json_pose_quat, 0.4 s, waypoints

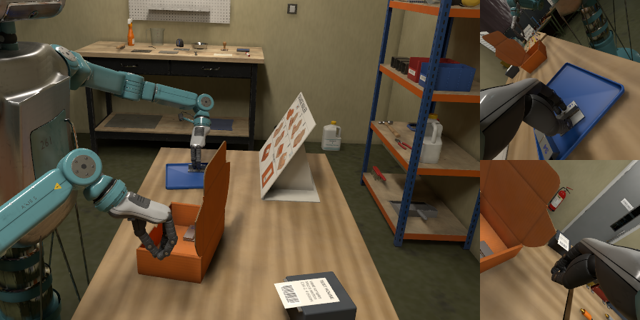R 439 -268 161, 14 1 -99, 99 6 14, 0, tips 14 42 123, 22 51 125, 4 51 125. L 430 488 29, 0 0 -100, -2 100 0, 21, tips 15 -27 124, 21 -62 126, 5 -64 125. Base. Camera 596 -995 657, 0 93 -38, 100 2 4
{"right": {"position": [0.439, -0.268, 0.161], "rotation": [0.047, 0.682, 0.728, 0.052], "gripper": 0.000, "thumb": [0.014, 0.042, 0.123], "index": [0.022, 0.051, 0.125], "middle": [0.004, 0.051, 0.125]}, "left": {"position": [0.430, 0.488, 0.029], "rotation": [0.001, -0.009, 1.000, 0.000], "gripper": 0.021, "thumb": [0.015, -0.027, 0.124], "index": [0.021, -0.062, 0.126], "middle": [0.005, -0.064, 0.125]}, "base": [0.000, 0.000, 0.000]}

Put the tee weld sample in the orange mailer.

{"right": {"thumb": [0.015, 0.045, 0.122], "index": [0.021, 0.049, 0.124], "middle": [0.004, 0.051, 0.124]}, "left": {"position": [0.431, 0.488, 0.024], "rotation": [0.002, -0.009, 1.000, 0.001], "gripper": 0.006, "thumb": [0.015, -0.034, 0.124], "index": [0.021, -0.053, 0.126], "middle": [0.005, -0.056, 0.125]}}
